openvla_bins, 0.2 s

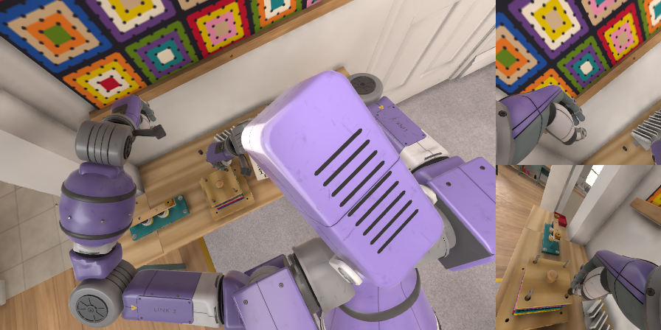R -76 1 848, 14 33 94, -98 -7 17, 0, tips 16 47 123, 24 56 126, 6 52 125, -10 41 60. L -240 -102 643, 9 18 98, 34 92 -20, 11, tips 14 -34 124, 23 -60 125, 7 -60 125, -10 -40 66. Base. Camera 926, -16 -33 -93

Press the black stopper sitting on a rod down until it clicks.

127 127 123 128 128 128 0 128 128 128 128 128 128 128 128 128 128 128 128 128 128 128 128 128 128 29 128 128 128 128 128 128 128 128 128 128 128 128 128 128 128
